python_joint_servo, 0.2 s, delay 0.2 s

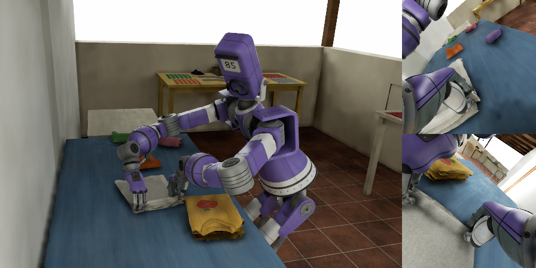R joints 103 12 -84 63 105 -62 -63, 548 70 818, 4 1 -100, -22 98 0, 4, tips 17 41 122, 20 60 124, 4 60 124, -12 59 122. L joints 110 49 -104 126 67 -39 5, 379 34 818, 1 -1 -100, -22 97 -1, 7, tips 15 -42 121, 21 -63 125, 4 -64 124, -13 -61 122. Torso joints 375. Base. Camera 689 1336 1560, -27 -91 -32, -96 27 5
right.servo_j([1.802, 0.217, -1.460, 1.091, 1.840, -1.087, -1.094])
right.gripper.move(0.004)
right.move_thumb(0.017, 0.041, 0.122)
right.move_index(0.020, 0.060, 0.124)
right.move_middle(0.004, 0.060, 0.124)
right.move_ring(-0.012, 0.059, 0.122)
left.servo_j([1.916, 0.861, -1.819, 2.207, 1.174, -0.681, 0.087])
left.gripper.move(0.007)
left.move_thumb(0.015, -0.042, 0.121)
left.move_index(0.021, -0.063, 0.125)
left.move_middle(0.004, -0.064, 0.124)
left.move_ring(-0.013, -0.061, 0.122)
torso.move(0.375)
base.move(0.000, 0.000, 0.000)

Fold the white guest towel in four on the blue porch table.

right.servo_j([1.796, 0.205, -1.465, 1.079, 1.834, -1.084, -1.097])
right.gripper.move(0.000)
right.move_thumb(0.019, 0.066, 0.109)
right.move_index(0.020, 0.042, 0.117)
right.move_middle(0.004, 0.053, 0.121)
right.move_ring(-0.012, 0.057, 0.121)
left.servo_j([1.912, 0.865, -1.827, 2.203, 1.178, -0.684, 0.079])
left.gripper.move(0.000)
left.move_thumb(0.019, -0.066, 0.109)
left.move_index(0.020, -0.043, 0.118)
left.move_middle(0.005, -0.054, 0.121)
left.move_ring(-0.013, -0.059, 0.121)
